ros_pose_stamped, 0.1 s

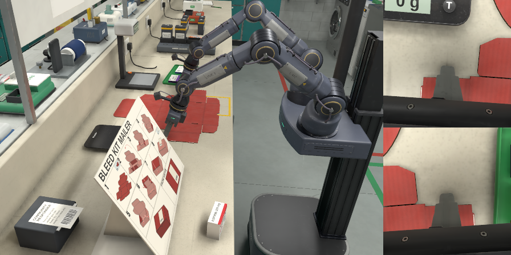R 660 -200 15, 35 -1 -94, -2 -100 0, 0. L 664 230 15, 34 -1 -94, -1 -100 0, 0. Base. Camera 471 1431 744, 7 -86 -50, -100 -9 3
right_pose: {position: {x: 0.6597, y: -0.1996, z: 0.0147}, orientation: {x: 0.984, y: -0.008, z: 0.175, w: 0.002}}
right_gripper: {position: 0.0000}
left_pose: {position: {x: 0.6642, y: 0.2300, z: 0.0148}, orientation: {x: 0.985, y: -0.006, z: 0.175, w: 0.003}}
left_gripper: {position: 0.0000}
base: {forward: 0.0000, left: 0.0000, turn_left: 0.000}

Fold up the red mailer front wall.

right_pose: {position: {x: 0.6314, y: -0.1988, z: 0.0140}, orientation: {x: 0.985, y: -0.003, z: 0.175, w: 0.002}}
left_pose: {position: {x: 0.6346, y: 0.2312, z: 0.0150}, orientation: {x: 0.985, y: -0.005, z: 0.173, w: 0.003}}
left_gripper: {position: 0.0001}
base: {forward: -0.0001, left: 0.0000, turn_left: 0.000}
